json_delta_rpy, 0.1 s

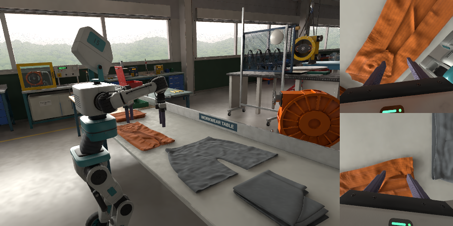R 487 -86 929, 0 0 -100, -33 -94 0, 77. L 351 207 924, 0 0 -100, -70 -71 -1, 77. Base. Camera -308 -1418 1417, 53 81 -25, 83 -56 -5

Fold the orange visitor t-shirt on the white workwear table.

{"right": {"position": {"x": 1.4, "y": -5.8, "z": -3.5}, "rotation": {"roll": 0.0, "pitch": 0.0, "yaw": 1.2}, "grip": 0.55}, "left": {"position": {"x": 1.4, "y": -22.0, "z": -3.3}, "rotation": {"roll": 0.4, "pitch": -0.3, "yaw": 3.1}, "grip": 0.55}}
